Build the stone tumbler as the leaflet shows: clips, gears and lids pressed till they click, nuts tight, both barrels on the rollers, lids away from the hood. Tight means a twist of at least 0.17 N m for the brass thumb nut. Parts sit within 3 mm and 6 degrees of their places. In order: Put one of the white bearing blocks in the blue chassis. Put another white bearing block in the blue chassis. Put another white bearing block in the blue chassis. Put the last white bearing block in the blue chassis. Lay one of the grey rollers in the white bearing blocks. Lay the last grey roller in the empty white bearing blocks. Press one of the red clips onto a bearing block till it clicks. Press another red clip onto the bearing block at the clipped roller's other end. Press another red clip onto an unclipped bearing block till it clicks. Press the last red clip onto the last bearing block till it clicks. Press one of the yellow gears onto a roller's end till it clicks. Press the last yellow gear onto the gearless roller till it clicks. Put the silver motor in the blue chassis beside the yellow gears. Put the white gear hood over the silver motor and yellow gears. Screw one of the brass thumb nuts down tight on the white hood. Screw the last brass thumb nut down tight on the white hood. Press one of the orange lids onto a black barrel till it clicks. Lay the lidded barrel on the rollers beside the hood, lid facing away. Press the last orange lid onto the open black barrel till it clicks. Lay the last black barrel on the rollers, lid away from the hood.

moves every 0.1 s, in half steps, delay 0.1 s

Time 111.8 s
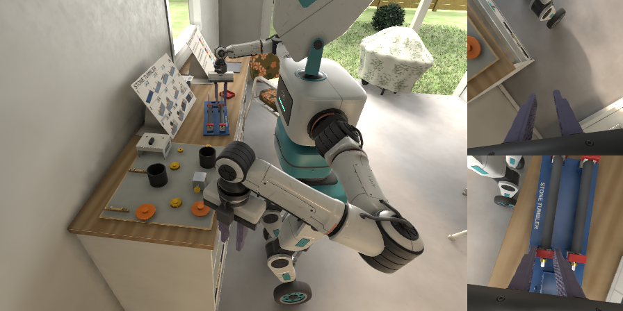C540 R485675564501598479400499493033e559602588 L501647339500600500585500448032e567601313

hold
hold
hold
R500490500
R500474500
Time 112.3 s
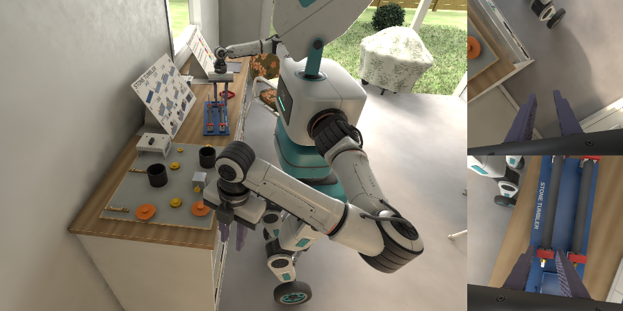C540 R485676564501598479400500493040e559602588 L501647339500600500585500447032e567601313

R498458496
R495450486498502499500
R487454467493504499500
R477470442489506501500
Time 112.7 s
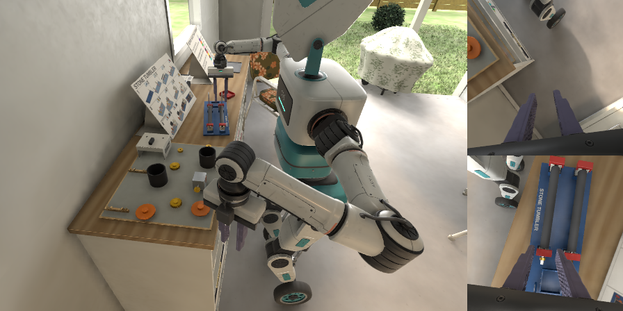C540 R485666561501598478400499494040e558603588 L501647339500600500585500448032e567601313

R470486418486508502500
R462496405483508502500
R459500400480510502504
R460502398480510502500e459514494
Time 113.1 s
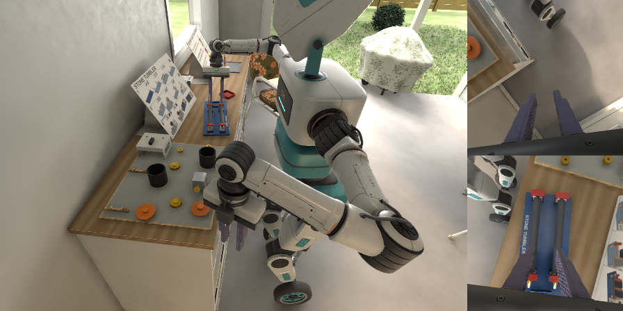C540 R478663543498595468400498500040e549606587 L501647339500600500585500448032e567601313

R462500399479510504500e462512493
R462500399481510505500e462512491
R459502400482512504500e459518488
R459502400480510502500e454518484
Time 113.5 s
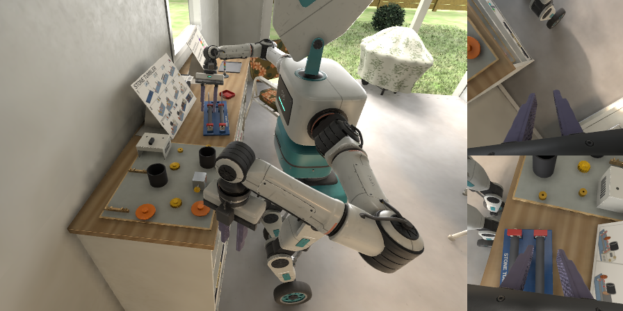C540 R469663521493589455400496509044e539609584 L501647339500600500585500448032e567601313

R460504401479510504504
R459504402481512505500
R460506401482510504500
R460506401482510504500
